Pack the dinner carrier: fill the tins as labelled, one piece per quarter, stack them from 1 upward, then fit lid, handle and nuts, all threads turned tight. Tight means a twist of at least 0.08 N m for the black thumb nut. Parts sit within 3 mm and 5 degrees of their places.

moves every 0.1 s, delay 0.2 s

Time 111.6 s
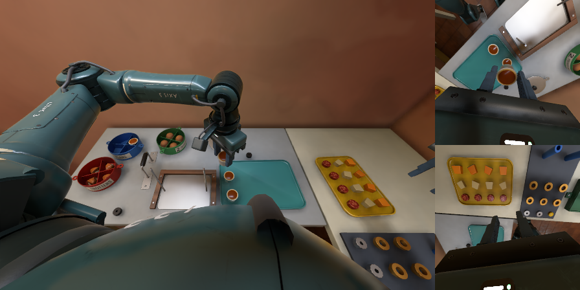C549 R628587292500600500530500405037e633544218 L500592316501600501436500577042e428543326 E516549

L448505518
L448508519e452500471
L448512518e455499468
L449514518
L449515518
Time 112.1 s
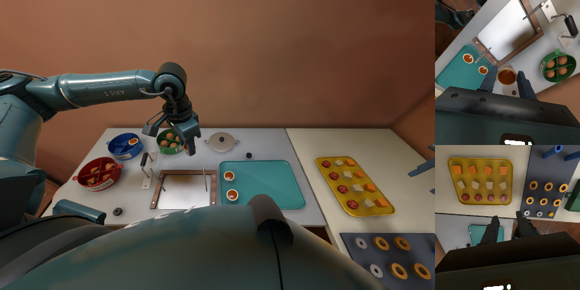C549 R628587292500600500530500405037e633544218 L472593326501600501436500577042e400543313 E516549

L449515518
L448515518
L449515518
L449515518
L449515518
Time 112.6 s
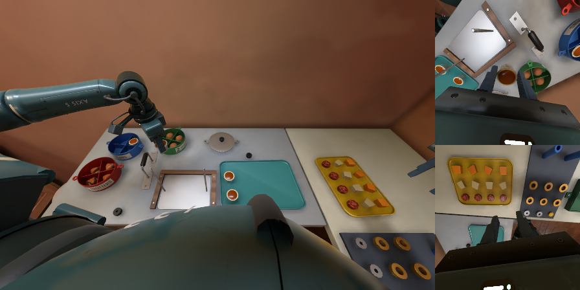C549 R628587292500600500530500405037e633544218 L444601335501600501436500577042e382544295 E516549

L449514518
L449514518
L450515518
L449515518
L448515518
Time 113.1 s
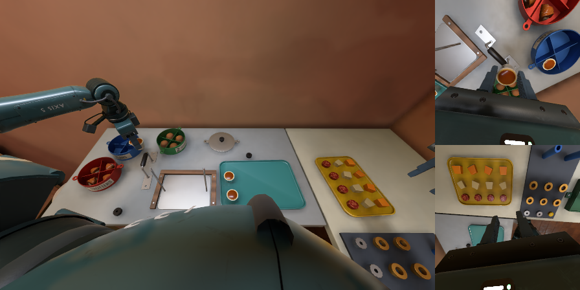C549 R628587292500600500530500405037e633544218 L416609345501600500436500577042e375543283 E516549

L449514518
L449515518
L452514517
L461512514
L471508510
